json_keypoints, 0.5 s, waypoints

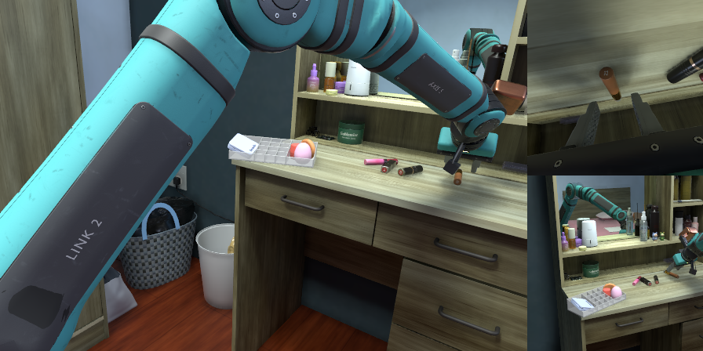R 982 514 42, 45 58 -68, -79 61 0, 46. Camera 339 -284 296, 19 93 -32, 98 -18 5
{"arm": {"points": [928.5, 444.5, 123.6, 1008.5, 493.8, 42.0, 956.2, 534.4, 42.1]}}

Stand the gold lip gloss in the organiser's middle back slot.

{"arm": {"points": [937.2, 454.4, 96.6, 1017.4, 503.8, 15.2, 965.1, 544.5, 15.4]}}
